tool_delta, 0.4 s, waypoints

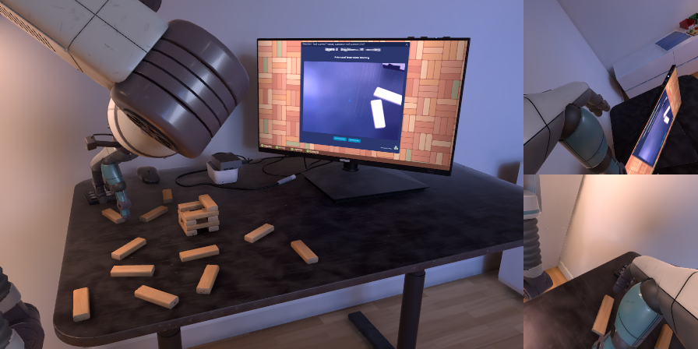R -359 387 926, 0 100 -1, -69 1 72, 66, tips 21 -1 153, 21 117 154, 9 54 92. L 101 -175 1161, 0 100 0, -86 0 -50, 119, tips 21 14 152, 30 -130 154, 6 -130 154. Camera 424, 0 32 95, 100 1 0

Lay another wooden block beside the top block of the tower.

R501503512500500501491t500506500i500494500m500500500 L500500500501500500500t500500500i500500500m500500500
